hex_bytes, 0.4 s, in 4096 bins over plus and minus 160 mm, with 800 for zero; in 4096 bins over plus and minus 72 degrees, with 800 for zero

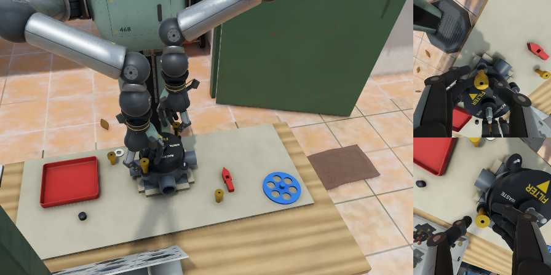R -148 774 621, 0 100 1, 64 0 77, 37, tips 0 -29 145, 23 26 147, 0 26 147, -23 26 146. L -61 762 765, 0 100 0, 69 0 -73, 22, tips 0 20 145, 23 -29 146, 0 -20 147, -23 -29 146. Base. Camera 930, 3 73 68, 100 -4 0

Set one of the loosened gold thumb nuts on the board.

7FA7FF7FC801803DB4B438008008008008008008008008008008008008048037DF800800800F20800800800800800800800800800800800800800800800
